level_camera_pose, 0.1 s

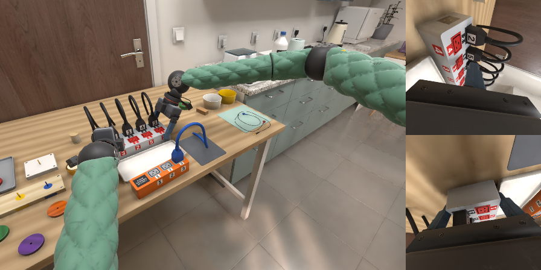R -159 475 684, -38 87 -32, 63 0 -77, 100. L -284 416 539, -25 38 89, -11 -93 36, 0. Camera 511, 2 59 81, 100 -4 0
R460619421462587468563500423100 L429604385475538589489407536000

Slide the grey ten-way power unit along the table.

R460619421462587468563500423110
